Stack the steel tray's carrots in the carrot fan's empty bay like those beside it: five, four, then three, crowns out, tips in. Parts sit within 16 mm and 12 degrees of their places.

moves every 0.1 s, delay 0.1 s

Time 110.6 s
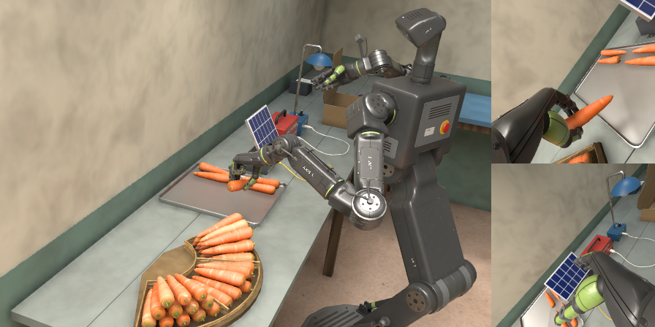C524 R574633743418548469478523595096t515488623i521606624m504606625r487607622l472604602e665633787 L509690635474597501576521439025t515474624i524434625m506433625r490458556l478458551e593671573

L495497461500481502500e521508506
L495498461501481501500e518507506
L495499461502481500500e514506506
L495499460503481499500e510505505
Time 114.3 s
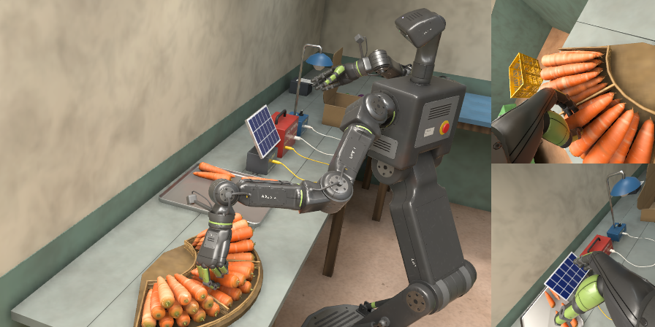C524 R574633743418548469478523595096t515488623i521606624m504606625r487607622l472604602e666633787 L498711540534592518549467581025t515474624i524435625m506433625r490457555l478458551e567660573

L501500500t500501500i500499500m500499500
Lt500503500i500497500m500497500
hold
hold
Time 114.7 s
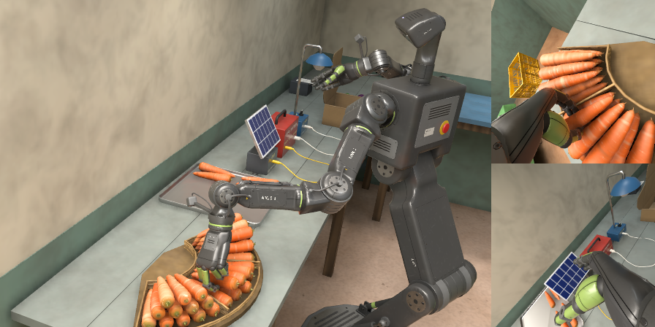C524 R574633743418548469478523595096t515488623i521606624m504606625r487607622l472604602e666633787 L498712540534592518549466581029t514476624i524432625m506431625r490457555l478458551e567660573

L501498501
L500492500
L499485500
L499477502500501501500i500499500r500501502l500501501
